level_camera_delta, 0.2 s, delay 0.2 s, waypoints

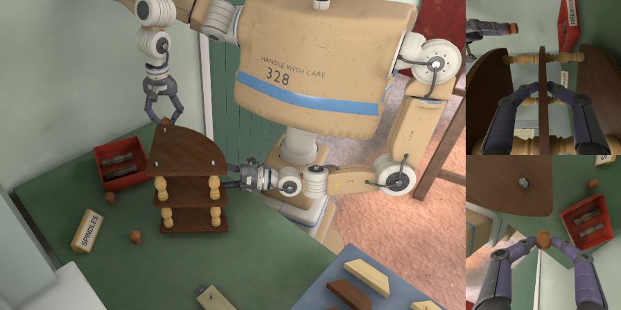R -197 565 802, 0 100 -1, -100 0 9, 21, tips 0 -18 146, 0 19 146. L -76 665 679, -99 -1 11, -1 100 0, 6, tips 0 11 145, 0 -11 146. Base. Camera 802, 0 66 75, 100 0 0

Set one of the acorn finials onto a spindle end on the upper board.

R520410460501452500486t500519492i500471487 L500500501500502500494t500482491i500526486 B500500500
